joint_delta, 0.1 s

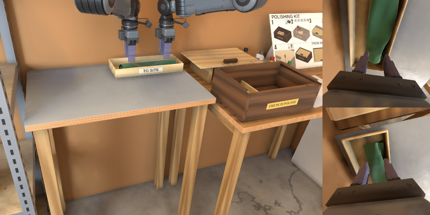R joints -15 6 -15 96 -12 -80 -54, 318 -169 936, 0 0 -100, -99 15 0, 43. L joints 1 -1 -40 79 0 -81 122, 341 -8 935, 0 0 -100, -99 15 0, 43. Torso joints 726. Base. Camera -692 467 1354, 73 -46 -51, -50 -86 6

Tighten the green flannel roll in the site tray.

R511505491460504532504500 L508493500456503534497500 B500500500
